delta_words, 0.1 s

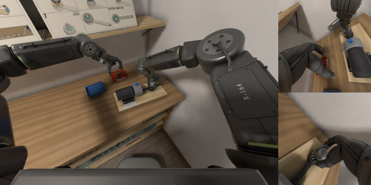R 93 454 468, 0 100 0, 81 0 59, 50, tips 14 8 105, 20 70 106, 5 70 106, -7 34 48, -18 34 44. L -140 344 453, 0 100 0, -64 0 -77, 70, tips 13 2 105, 20 -81 105, 6 -80 105, -8 -34 56, -17 -33 50. Base. Head 0 50. Camera 544, 0 77 64, 100 0 0

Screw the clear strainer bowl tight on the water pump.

R near 1 ccw 33 open 6t500496500i500504500m500504500r499500501l500500501 L right 0 close 1t500500500i500501500m500500500r500500499l500500500 B500500500
